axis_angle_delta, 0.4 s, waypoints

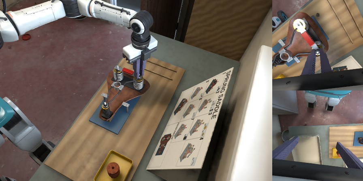R 342 -6 389, 0 0 -100, 0 100 0, 128. L 405 586 165, 1 -1 -100, 28 96 -1, 14. Base. Camera 746 101 870, -34 47 -81, 79 61 2

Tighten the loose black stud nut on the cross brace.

right position: 0.0 0.0 0.0
left position: -0.1 0.1 0.0; rotation: 0.01 0.00 -1.00 53.7; gripper: 0.0
base: 0.0 0.0 0.0
